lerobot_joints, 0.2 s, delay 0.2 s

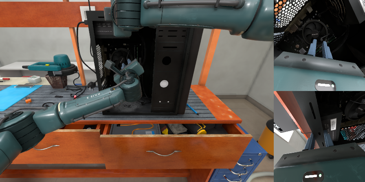R joints 126 9 -101 80 37 -51 -2, 631 73 1377, 96 29 0, 0 0 -100, 30. L joints 78 15 -75 87 -16 -76 -63, 677 46 1194, 99 13 10, 4 -80 60, 20. Torso joints 404. Base. Head 0 29. Camera 122 1 1360, 88 0 -48, 0 -100 0
{"right_j1.pos": 125.8, "right_j2.pos": 9.1, "right_j3.pos": -101.4, "right_j4.pos": 80.2, "right_j5.pos": 36.7, "right_j6.pos": -51.3, "right_j7.pos": -2.1, "right_grip.pos": 27, "left_j1.pos": 77.9, "left_j2.pos": 14.5, "left_j3.pos": -75.1, "left_j4.pos": 86.8, "left_j5.pos": -16.1, "left_j6.pos": -76.3, "left_j7.pos": -63.0, "left_grip.pos": 18, "t1.pos": 404.4, "forward.pos": 0.0, "left.pos": 0.0, "turn_left.pos": 0.0, "pan.pos": 0.1, "tilt.pos": 28.5}

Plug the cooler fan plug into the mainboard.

{"right_j1.pos": 126.0, "right_j2.pos": 9.4, "right_j3.pos": -101.2, "right_j4.pos": 80.6, "right_j5.pos": 37.1, "right_j6.pos": -51.4, "right_j7.pos": -2.3, "right_grip.pos": 0, "left_j1.pos": 84.0, "left_j2.pos": 13.9, "left_j3.pos": -83.0, "left_j4.pos": 84.1, "left_j5.pos": -11.0, "left_j6.pos": -76.5, "left_j7.pos": -80.6, "left_grip.pos": 18, "t1.pos": 404.4, "forward.pos": 0.0, "left.pos": 0.0, "turn_left.pos": 0.0, "pan.pos": 0.1, "tilt.pos": 28.5}
